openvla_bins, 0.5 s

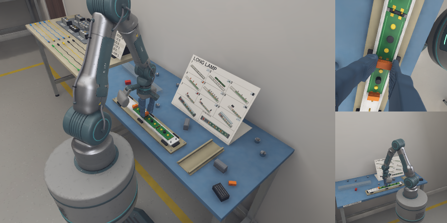R -124 11 1232, -9 81 57, -77 31 -56, 29. Base. Camera 853, 1 -77 -64

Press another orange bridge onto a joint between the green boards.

128 131 134 128 129 129 0 128 128 128
